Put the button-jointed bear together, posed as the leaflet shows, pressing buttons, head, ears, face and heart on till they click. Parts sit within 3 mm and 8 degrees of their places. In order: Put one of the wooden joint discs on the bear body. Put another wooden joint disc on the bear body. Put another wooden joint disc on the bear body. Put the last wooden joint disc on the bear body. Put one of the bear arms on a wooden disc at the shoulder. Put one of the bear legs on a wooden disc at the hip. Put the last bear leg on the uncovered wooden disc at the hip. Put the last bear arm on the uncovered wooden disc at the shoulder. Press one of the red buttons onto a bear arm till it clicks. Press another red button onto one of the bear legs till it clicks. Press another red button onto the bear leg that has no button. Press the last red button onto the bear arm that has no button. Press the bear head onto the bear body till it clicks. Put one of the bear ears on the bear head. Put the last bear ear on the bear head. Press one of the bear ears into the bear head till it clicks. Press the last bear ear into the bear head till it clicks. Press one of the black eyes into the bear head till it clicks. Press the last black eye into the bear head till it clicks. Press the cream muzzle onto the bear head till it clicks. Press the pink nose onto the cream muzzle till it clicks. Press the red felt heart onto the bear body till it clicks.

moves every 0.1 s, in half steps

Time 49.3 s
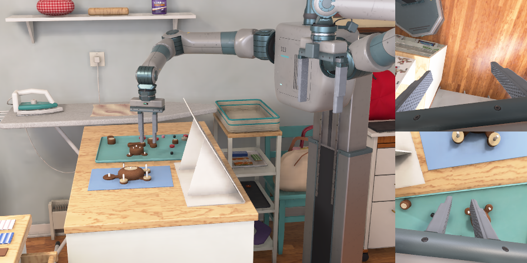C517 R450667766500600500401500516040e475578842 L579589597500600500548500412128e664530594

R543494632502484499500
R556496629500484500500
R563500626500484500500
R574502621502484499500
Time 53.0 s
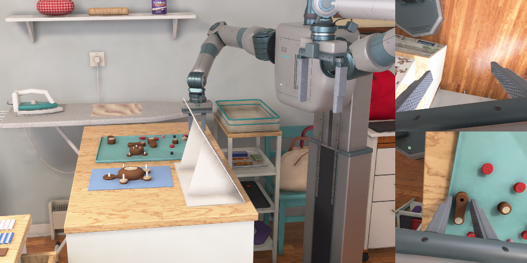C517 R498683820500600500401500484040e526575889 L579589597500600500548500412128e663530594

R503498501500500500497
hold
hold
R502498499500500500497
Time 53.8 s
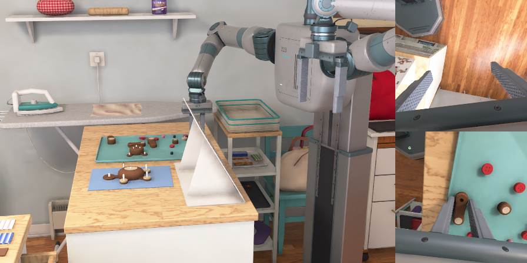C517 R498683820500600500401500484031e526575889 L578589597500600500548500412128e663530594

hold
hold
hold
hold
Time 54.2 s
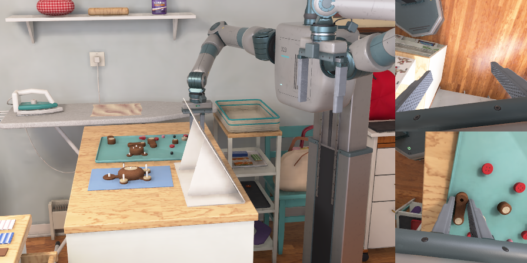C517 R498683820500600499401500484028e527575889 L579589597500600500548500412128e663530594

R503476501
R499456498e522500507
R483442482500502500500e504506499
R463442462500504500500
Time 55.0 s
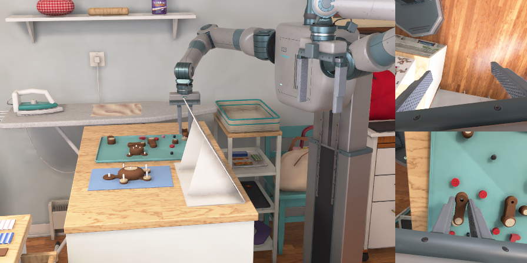C517 R483670805501600500400501493028e514576882 L578589597500600500548500412128e663529594

R413478399501518502500
R415480396499518503500
R417482394499516503500e393498406
R416484393498516501500e400492401
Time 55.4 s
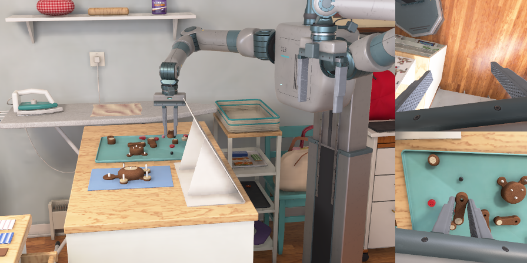C517 R469667787500600500400500503028e495577868 L579589597500600500548500412128e663530594

R416488393498516501500e406494392
R416490393500518500500
R419492391500518500500
R421494389498518501500
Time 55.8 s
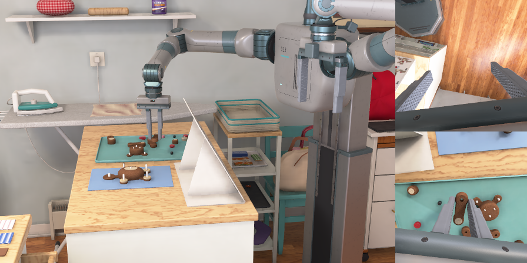C517 R454666769501600500401501513028e479577850 L578589597500600500548500412128e663530594

R424496390499518503500
R422498388499518503500e442502385
R427502388499518503500e447506379
R427506388499516503500e453508373
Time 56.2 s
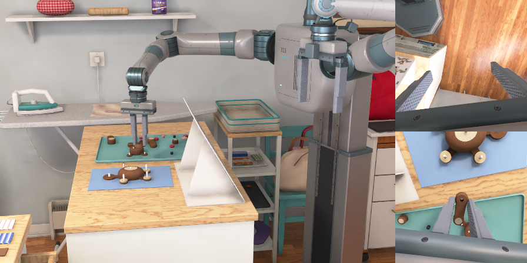C517 R441666750501600500403501524028e469577830 L578589597500600500548500412128e664530594

R432512389499516503500e461512374
R439520399498516501500
R455524422498514501500
R470526448499510503500
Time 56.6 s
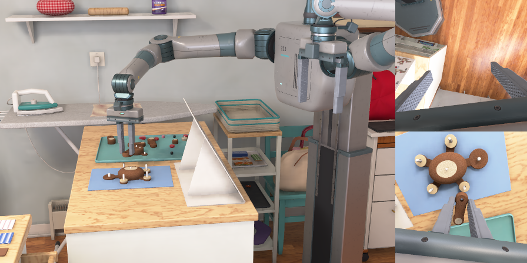C517 R431669733501600501405501532028e463580810 L579590597500600500548500412128e664529594

R485520474499506503500
hold
hold
R501500504498500501500
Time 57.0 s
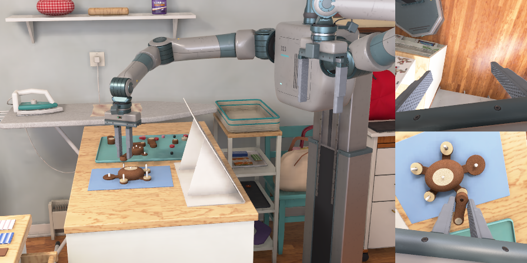C517 R430671731500600500406500534028e463581806 L579589597500600500548500412128e664530594

hold
hold
R501508502
R501516502
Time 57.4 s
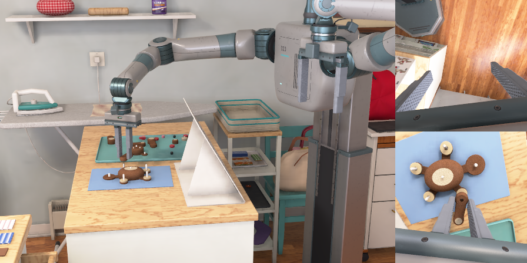C517 R430672731500600500406500534028e463582806 L579589597500600500548500412128e664530594

R501520502
R501520502
R501520502
R501524502
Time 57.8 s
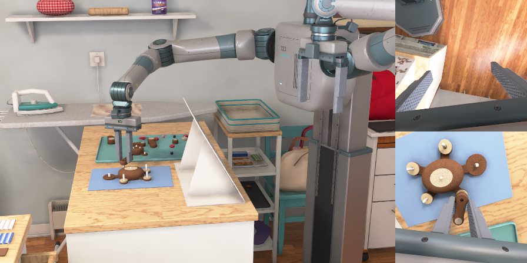C517 R430676731500600500406500534028e463584806 L579589597500600500548500412128e664530594

R501526502
R501524502
R501516502
hold
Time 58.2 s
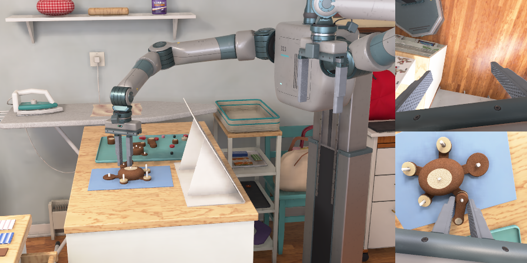C517 R430680731500600500406500534028e463586805 L579589597500600500548500412128e664530594

hold
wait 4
R501496504
hold
hold
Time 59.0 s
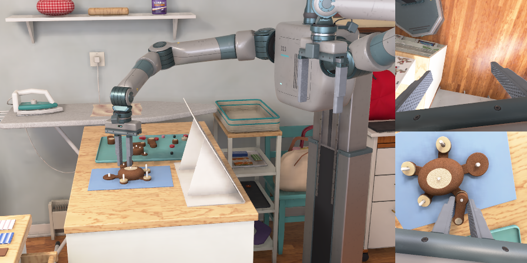C517 R429680731500600500406500534028e463586805 L579589597500600500548500412128e664530594

R501498502
hold
hold
R501498502500500500509
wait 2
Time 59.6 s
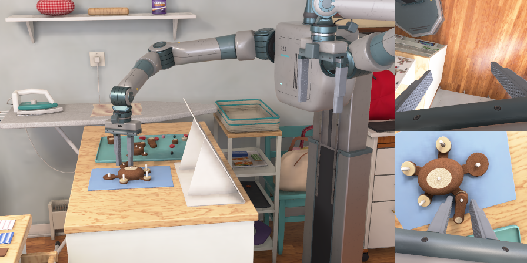C517 R429680731500600500406500534037e463586805 L579589597500600500548500412128e664530594

hold
R501488502
R501466502
R497448517500498500500
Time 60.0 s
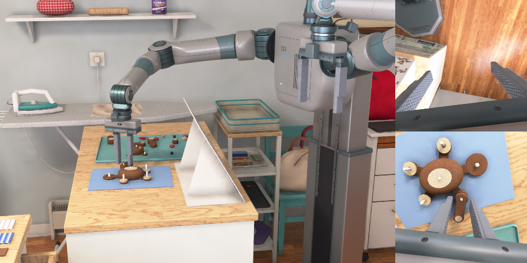C517 R429677731500600500406500534037e463585805 L579589597500600500548500412128e664530594

R492440542500494500500
R484448576500490500500
R472458606500484500500
R467472626500482500500
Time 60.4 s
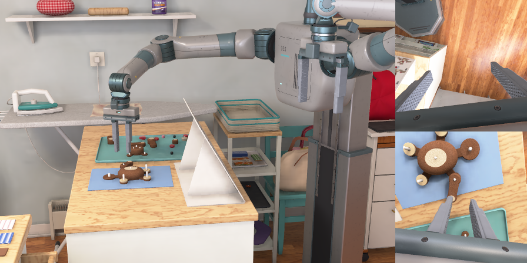C517 R426669744500600500404500528037e465580815 L579590597500600500548500412128e664530594

R464480633500480500500e524486585
R462484634500478500500e527486583
R464488633500478500500e528486578
R463492636500478500500
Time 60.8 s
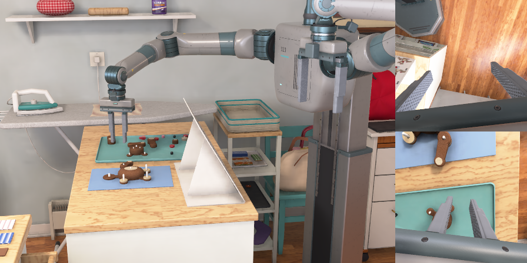C517 R419666766500600500401500515037e469578830 L579589597500600500548500412128e664530594

R463494636500478500500
R463498636502478499500
R463500636502478499500
R463504636502478499500
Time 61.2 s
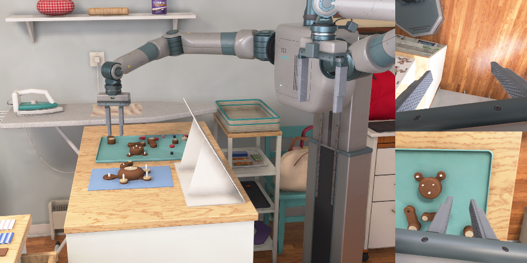C517 R413666789500600500400500502037e475578842 L579589597500600500548500412128e664530594

R463506636501480502500
R464508633501480502500
R465512634501478502500e519504528
R465518630500478500500e514506517
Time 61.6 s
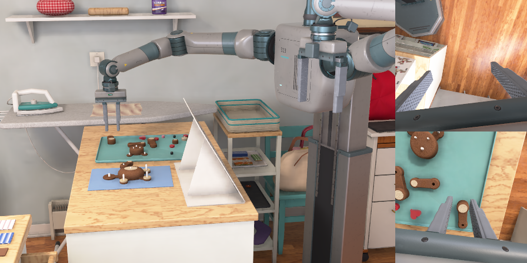C517 R406668811500600500401500490037e479579849 L579589597500600500548500412128e664530594

R466524624501478502500e506512508
R471528604501480502500e500518500
R481532576501484502500e499516496
R490526546
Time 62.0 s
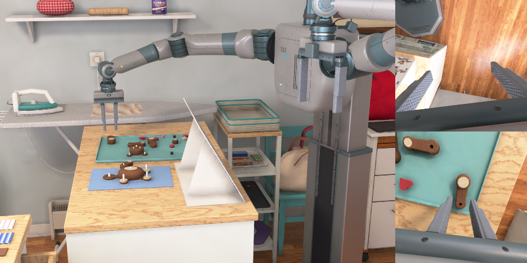C517 R401673828500600499402500479037e480581850 L578589597500600500548500412128e664530594

hold
hold
hold
hold
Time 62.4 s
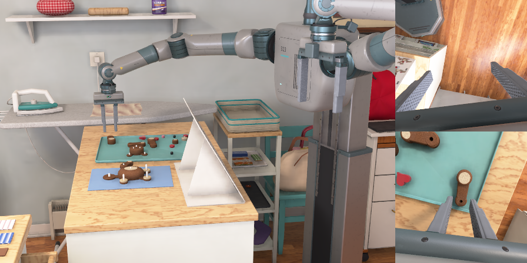C517 R401675829500600500402500478037e480582850 L578589597500600500548500412128e664530594

hold
hold
R503498498
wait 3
R502508499500498500500
